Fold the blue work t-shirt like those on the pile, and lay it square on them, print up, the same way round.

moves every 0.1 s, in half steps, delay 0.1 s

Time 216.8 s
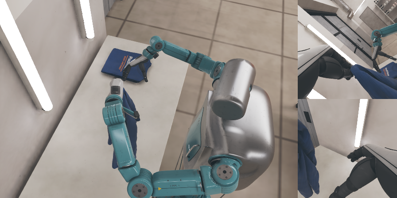C556 R494799483499576435400504507096t515488623i521606624m504606625e585792509 L477741422491586550497550413000t514454624i523450626m504457624e503757331

R502506492477496502500 L507498490489524499500
R503506493477498502500 L505500489489522499500
R503506493475498501500 L505500489489522499500
R502508492475496501500 L507498490489524499500
R502508492477496502500 L507498490489524499500
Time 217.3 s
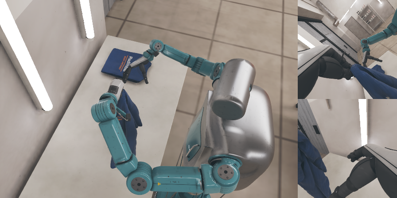C556 R495800480500559420400503503096t515488623i521606624m504606625e585797505 L479741419502591542478541412000t514453624i523450626m504457624e502751336

R502506492477498502500 L505498489488524501500
R503506490475498501500 L505498489490524502500
R503506490475496501500 L506500487491522500500
R501508489475496501500 L507500490489522499500
R500508491477498502500 L507500490489524499500e503462521
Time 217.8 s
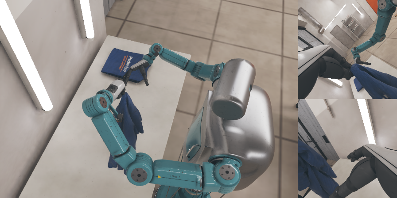C556 R495801477502539408400502499096t515488623i521606624m504606625e584802500 L481741416510594532459533415000t514453624i523450626m504456624e502744342

R502508492477498502500 L507498490489524499500e506456516
R502508492477498502500 L507498490489522499500e507458517
R502506492479498501500 L506498492491518500500e507464519
R501504494484498501500 L503498493493514501500e507476517
L502500496496508500500e506488510
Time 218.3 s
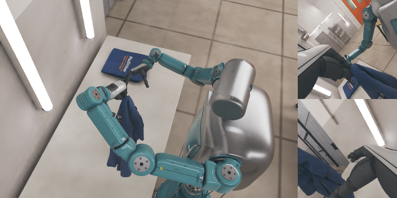C556 R496802475503520402400500497096t515488623i521606624m504606625e583806495 L482741413515596522443526422000t514453624i523450626m504456624e504735346

R501500498
hold
R500500500500500500500
hold
hold
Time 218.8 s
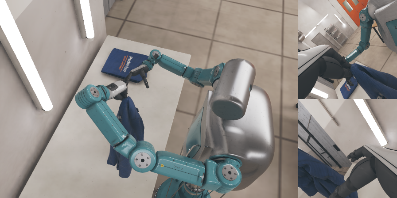C556 R496802475503517402400500497096t515488623i521606624m504606625e583806495 L483741413516597520441525423000t514453624i523450626m504456624e504734347

hold
hold
hold
hold
hold
